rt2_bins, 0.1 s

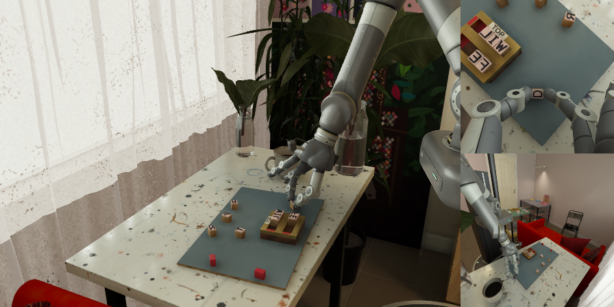R 456 -122 42, 39 18 -90, 48 -88 3, 19, tips 0 -21 176, 30 121 160, 0 21 178, -30 123 158. Camera 426 984 615, 18 -91 -37, -98 -18 -2

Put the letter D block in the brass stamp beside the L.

0 128 128 128 128 128 128 251 128 129 127 128 125 130 128 125 126 128 125 131
